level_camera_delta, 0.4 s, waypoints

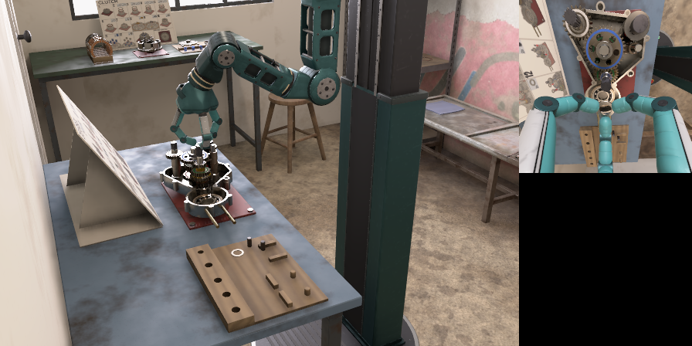R -156 488 1188, 0 100 0, 99 0 -16, 21, tips 0 -19 136, 16 9 136, -17 10 136. Base. Camera 1451, -1 43 90, 100 3 0

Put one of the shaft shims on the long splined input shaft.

R490503528500495500485t500502499i496497498m504497498 B500500500
